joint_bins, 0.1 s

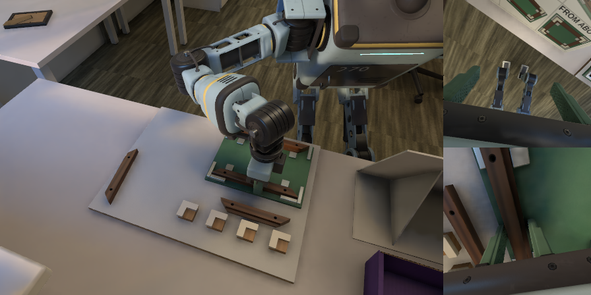R joints 113 65 -67 106 87 -102 150, 506 -370 32, 0 0 -100, -94 34 0, 34. L joints 158 23 -83 99 123 -104 82, 427 67 256, 0 0 -100, 0 -100 0, 110. Torso joints 250. Base. Camera 887 -452 628, -64 -2 -77, -1 100 -2

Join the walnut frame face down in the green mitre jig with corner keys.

130 127 129 127 129 125 128 92 128 128 128 128 128 128 128 255 128 128 128 128
